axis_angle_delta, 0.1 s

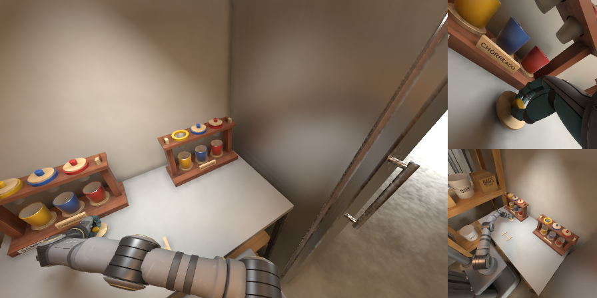R 575 360 28, 20 -7 -98, 91 -35 21, 15, tips 13 26 104, 20 54 105, 5 54 105. Base. Camera 12 113 710, 66 -43 -62, -54 -84 0

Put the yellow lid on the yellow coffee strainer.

position: 0.0 0.0 0.4; gripper: 0.0; thumb: 0.1 0.7 -0.2; index: -0.1 -0.5 -0.1; middle: 0.0 -0.4 -0.1
base: 0.0 0.0 0.0
